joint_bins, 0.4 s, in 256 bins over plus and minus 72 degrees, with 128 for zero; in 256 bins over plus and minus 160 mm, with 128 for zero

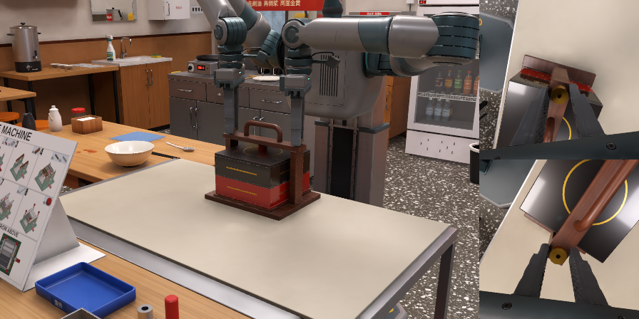R joints 137 12 -135 121 -54 47 139, 474 -64 196, 0 0 -100, 91 43 0, 33. L joints 102 39 -91 125 -78 90 -160, 473 150 196, 0 0 -100, 91 41 0, 33. Torso joints 680. Base. Camera 1533 827 517, -74 -61 -29, -63 78 -1

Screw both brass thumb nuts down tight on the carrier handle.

117 137 142 128 115 142 84 65 128 128 128 128 128 128 131 65 128 128 128 128
